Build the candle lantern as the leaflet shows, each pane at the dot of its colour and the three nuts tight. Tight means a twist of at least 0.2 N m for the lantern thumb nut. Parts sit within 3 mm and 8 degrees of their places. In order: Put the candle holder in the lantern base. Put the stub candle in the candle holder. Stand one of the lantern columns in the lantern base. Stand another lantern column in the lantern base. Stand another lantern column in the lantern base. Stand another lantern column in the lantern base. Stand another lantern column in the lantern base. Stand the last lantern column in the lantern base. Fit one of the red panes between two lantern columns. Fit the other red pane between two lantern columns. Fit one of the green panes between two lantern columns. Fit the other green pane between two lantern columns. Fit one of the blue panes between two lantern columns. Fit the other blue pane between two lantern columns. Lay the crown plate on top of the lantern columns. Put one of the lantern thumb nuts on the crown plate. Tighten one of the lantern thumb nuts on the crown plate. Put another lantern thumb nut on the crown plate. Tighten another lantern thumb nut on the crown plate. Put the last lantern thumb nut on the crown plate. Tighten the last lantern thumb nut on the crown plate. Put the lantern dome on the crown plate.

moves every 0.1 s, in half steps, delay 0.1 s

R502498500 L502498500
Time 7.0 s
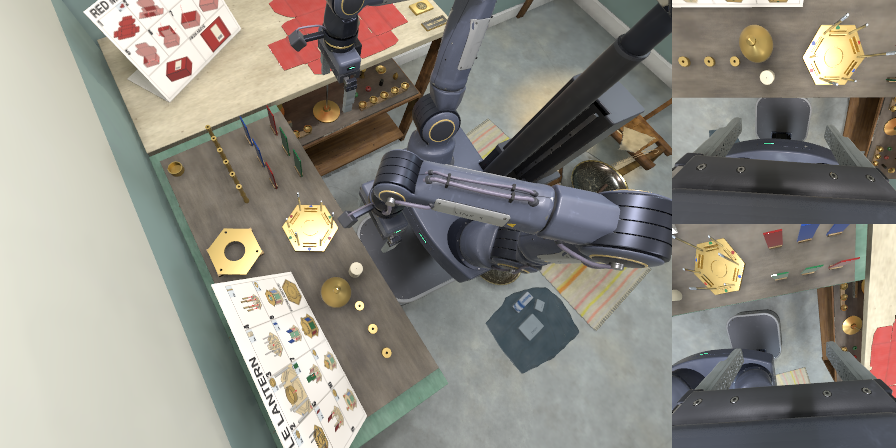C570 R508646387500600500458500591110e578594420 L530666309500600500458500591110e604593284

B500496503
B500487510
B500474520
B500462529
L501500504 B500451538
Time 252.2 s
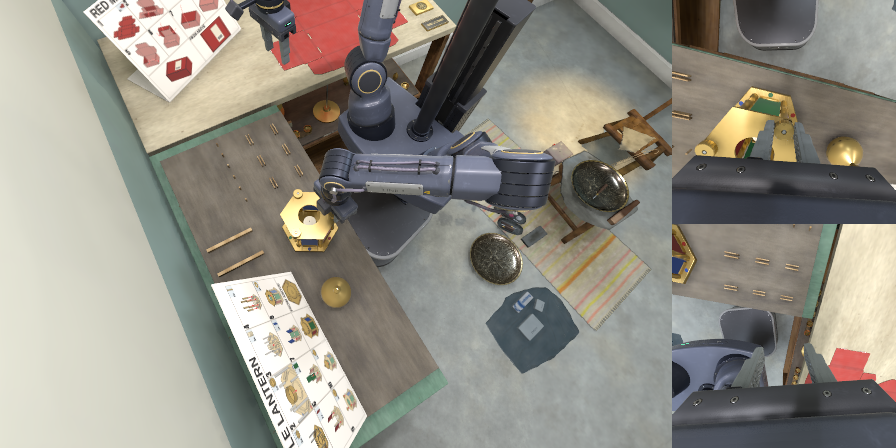C570 R470653420500600500429500570052e539593458 L508692326500600500560500420027e581609311

hold
L501500498500496500500
L500500500500474500500
L502500501500446500500
L502498501500416500500
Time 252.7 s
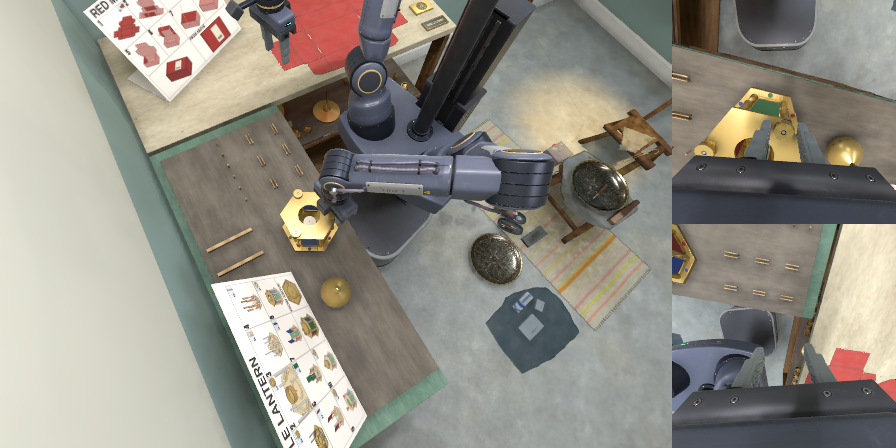C570 R470653420500600500429500570052e539593458 L508692326500600500567500426034e581609311

L502498501500398500500
L502498501500390500500
L502498501500386500500
L502498501499386502500
L502498501499386502500
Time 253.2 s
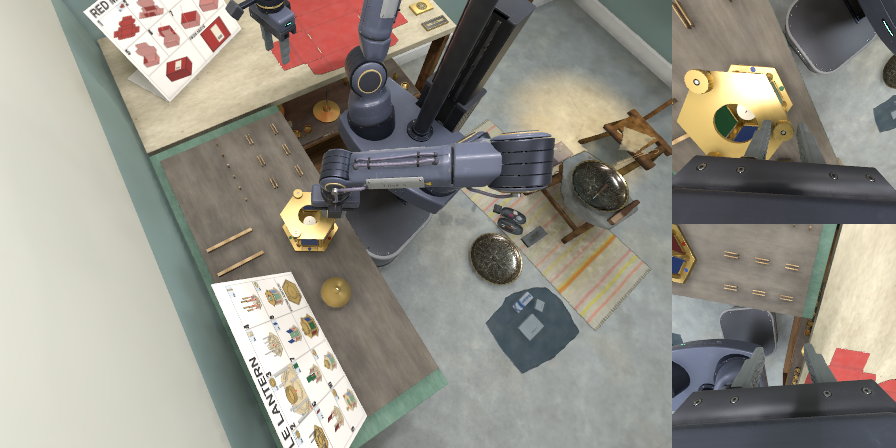C570 R470653420500600500429500570052e539593458 L508692326500600500600500509034e581605317

L503498499500388500500
L503500499500388500500
L502500501500388500500
L503498502500386500500
L502498501500388500500
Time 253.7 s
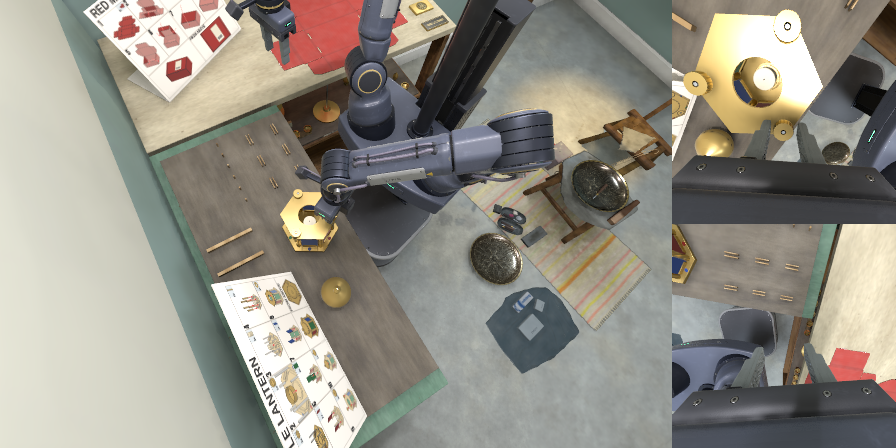C570 R470653420500600500429500570052e539593458 L508693326500600500545500589034e580602324

L502498501500392500466
L502498501500408500500
L503498499499426502500
L503500499499456502500
L502500501500484500500
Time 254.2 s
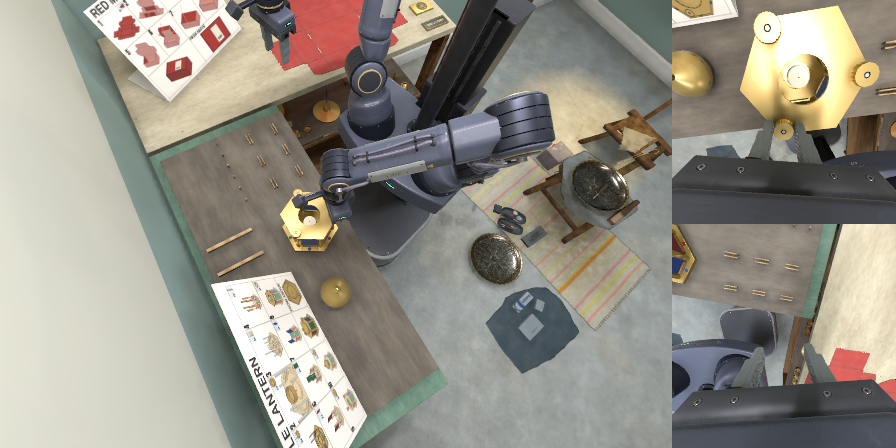C570 R470653420500600500429500570052e539593458 L508692326500600500466500594026e579599329

hold
hold
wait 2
L502500501500524500500
L502500501500550500500
L502500501500574500500
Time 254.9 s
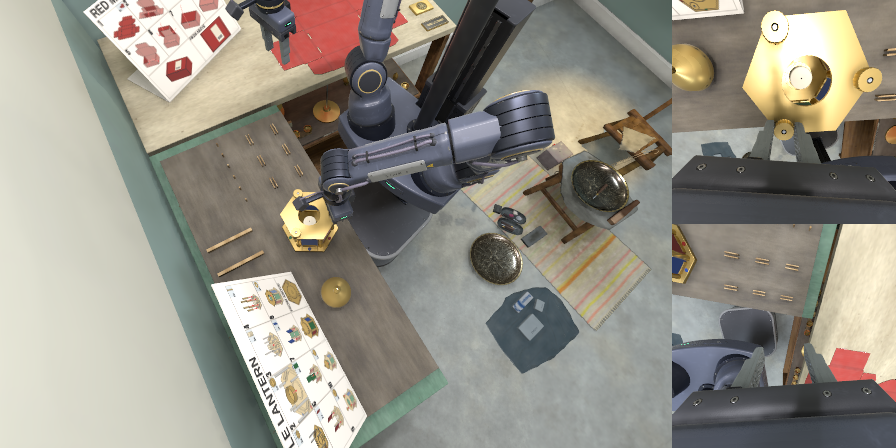C570 R470653420500600500429500570052e539593457 L508692326500600500469500595026e578599329

L502500501500588500500
L502500501500596500500
L502500501500594500500
L502500501500582500500
L502500501500566500500
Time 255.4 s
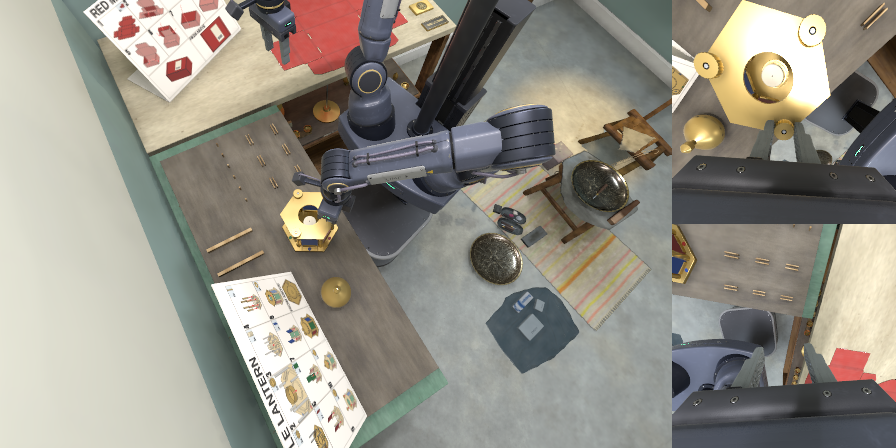C570 R470653420500600500429500570052e539593457 L508692326500600500543500590026e580601325

L503500502500546500500
L503500502500532500500
L503500502500524500500
L503500502500522500500
L503500502500524500500
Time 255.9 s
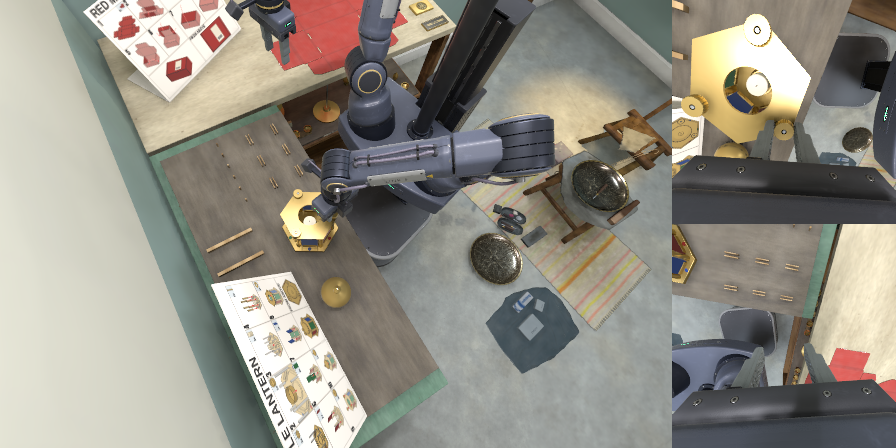C570 R470653420500600500429500570052e539593457 L508692326500600500576500565026e580602322

L503500502500524500500
L503500502500522500500
L503500502500522500500
L503500502500524500500
L503500502500524500500
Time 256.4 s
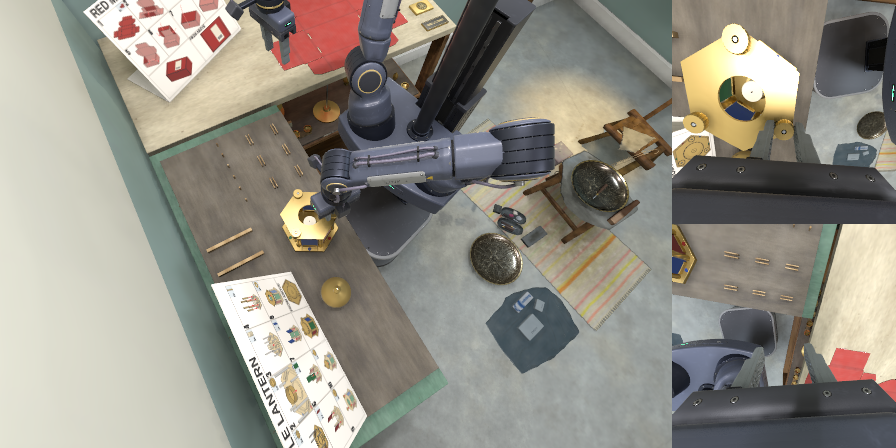C570 R470653420500600500429500570052e539593458 L508692326500600500587500549026e580603321

L503500502500524500500
L503500502500522500500
L503500502500518500500
L503500502500512500500
L503500502501508498500
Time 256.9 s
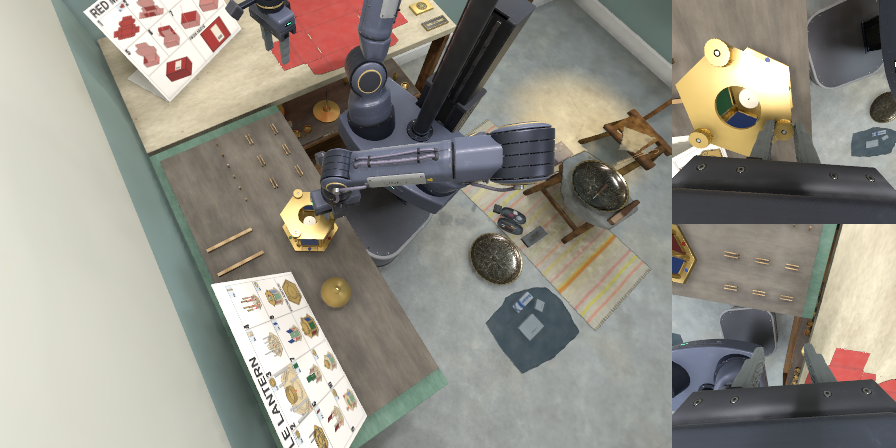C570 R470653420500600500429500570052e539593458 L508692326500600499595500530026e581604320

L503500502501508498500
L503500499500508500500
L503500499500508500500
L503500499500514500500
L502500501500520500500
